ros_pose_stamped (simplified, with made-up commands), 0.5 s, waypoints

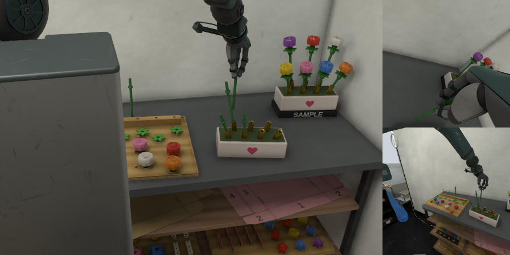R 553 -499 227, 0 0 -100, 69 -73 0, 0, tips 15 38 124, 24 52 125, 6 54 125. Base. Camera -433 -96 669, 83 -23 -51, -26 -97 2
pose: {position: {x: 0.5527, y: -0.4986, z: 0.2272}, orientation: {x: 0.929, y: 0.369, z: 0.001, w: 0.001}}
gripper: {position: 0.0000}
thumb: {thumb_x: 0.0151, thumb_y: 0.0382, thumb_z: 0.1243}
index: {index_x: 0.0241, index_y: 0.0522, index_z: 0.1252}
middle: {middle_x: 0.0058, middle_y: 0.0538, middle_z: 0.1251}
base: {forward: 0.0000, left: 0.0000, turn_left: 0.000}

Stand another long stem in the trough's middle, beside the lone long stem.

pose: {position: {x: 0.5022, y: -0.5388, z: 0.2152}, orientation: {x: 0.945, y: 0.326, z: 0.002, w: 0.000}}
thumb: {thumb_x: 0.0153, thumb_y: 0.0397, thumb_z: 0.1243}
index: {index_x: 0.0238, index_y: 0.0506, index_z: 0.1257}
middle: {middle_x: 0.0058, middle_y: 0.0529, middle_z: 0.1246}
